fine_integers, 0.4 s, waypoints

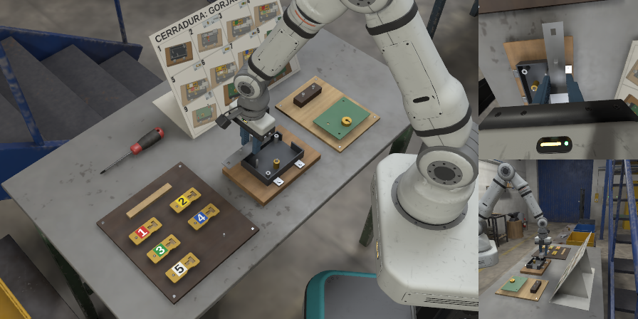R 468 -156 83, 1 0 -100, 77 -64 1, 28. Base. Camera 415 720 1124, 6 -62 -78, -100 -9 0
46783,-15610,8298,28442,13248,90,2768,0,0,0

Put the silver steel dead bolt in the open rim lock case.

40241,-19551,6975,28439,13234,-12,0,-1,0,-1
